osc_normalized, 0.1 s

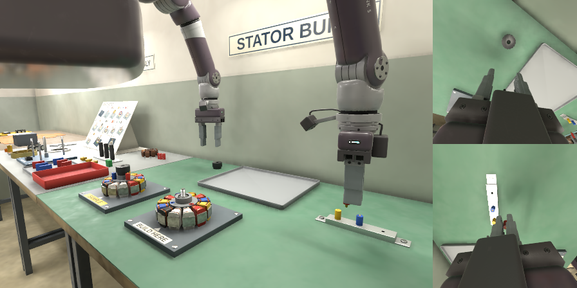R 483 -229 80, 0 0 -100, -91 -43 0, 11. L 495 298 110, -1 0 -100, 57 -82 0, 46. Base. Camera 36 -474 259, 52 84 -17, 84 -53 -2

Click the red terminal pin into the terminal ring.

[-0.141, 0.122, 0.003, 0.002, 0.004, -0.147, 1.00, 0.000, 0.000, 0.000, 0.000, 0.000, 0.000, 0.03, 0.000, 0.000, 0.000]
